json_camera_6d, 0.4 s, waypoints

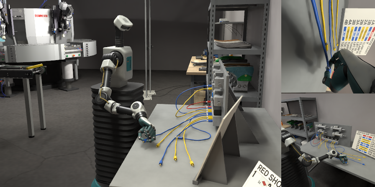R 22 263 1605, -32 76 -56, 93 14 -34, 3, tips 18 33 106, 19 58 108, 6 45 62, -10 43 55, -22 42 50. Base. Camera 651, -1 -97 -22
{"arm": {"position": [0.022, 0.263, 1.605], "rotation": [0.184, 0.634, 0.751, 0.930, 0.136, -0.342], "gripper": 0.003, "thumb": [0.018, 0.033, 0.106], "index": [0.019, 0.058, 0.108], "middle": [0.006, 0.045, 0.062], "ring": [-0.010, 0.043, 0.055], "little": [-0.022, 0.042, 0.050]}, "base": [0.000, 0.000, 0.000]}

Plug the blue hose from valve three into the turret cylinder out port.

{"arm": {"position": [0.065, 0.221, 1.636], "rotation": [0.051, 0.633, 0.772, 0.979, 0.123, -0.165], "gripper": 0.000, "thumb": [0.019, 0.043, 0.101], "index": [0.020, 0.049, 0.103], "middle": [0.006, 0.045, 0.063], "ring": [-0.010, 0.043, 0.055], "little": [-0.022, 0.042, 0.050]}, "base": [0.000, 0.000, 0.000]}
